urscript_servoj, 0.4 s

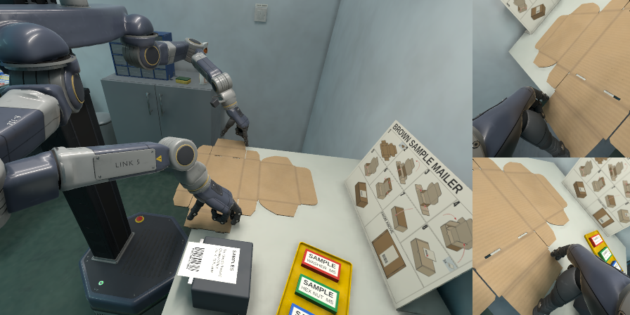R joints 65 84 -108 113 58 -54 43, 434 -220 824, -16 -4 -99, 95 25 -17, 96, tips 15 -12 123, 24 105 124, 6 105 125, -10 40 66, -22 39 59. L joints 66 83 -107 112 59 -55 40, 436 226 822, -17 5 -98, -95 26 18, 72, tips 15 12 123, 15 -106 124, 6 -44 74, -10 -40 66, -21 -39 60. Torso joints 521. Base. Camera 523 -642 1319, -7 82 -56, 99 12 6
servoj([1.1406, 1.4670, -1.8838, 1.9648, 1.0200, -0.9497, 0.7485]) # right
rq_move(0) # right
set_thumb([0.015, -0.012, 0.123]) # right
set_index([0.024, 0.105, 0.124]) # right
set_middle([0.006, 0.105, 0.125]) # right
set_ring([-0.010, 0.040, 0.066]) # right
set_little([-0.022, 0.039, 0.059]) # right
servoj([1.1516, 1.4550, -1.8749, 1.9470, 1.0345, -0.9567, 0.7063]) # left
rq_move(63) # left
set_thumb([0.015, 0.012, 0.123]) # left
set_index([0.015, -0.106, 0.124]) # left
set_middle([0.006, -0.044, 0.074]) # left
set_ring([-0.010, -0.040, 0.066]) # left
set_little([-0.021, -0.039, 0.060]) # left
set_torso([0.521])
set_base([0.000, 0.000, 0.0000])

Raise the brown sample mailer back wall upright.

servoj([1.1303, 1.4855, -1.8342, 1.9950, 1.0317, -0.9785, 0.7987]) # right
rq_move(61) # right
set_thumb([0.015, 0.003, 0.124]) # right
set_index([0.024, 0.088, 0.126]) # right
set_middle([0.006, 0.089, 0.125]) # right
set_little([-0.021, 0.039, 0.060]) # right
servoj([1.0671, 1.5127, -1.8066, 1.8712, 1.1588, -0.9907, 0.6664]) # left
rq_move(99) # left
set_thumb([0.015, -0.002, 0.124]) # left
set_middle([0.006, -0.043, 0.075]) # left
set_little([-0.021, -0.038, 0.060]) # left
set_torso([0.523])
set_base([0.000, 0.000, 0.0001])
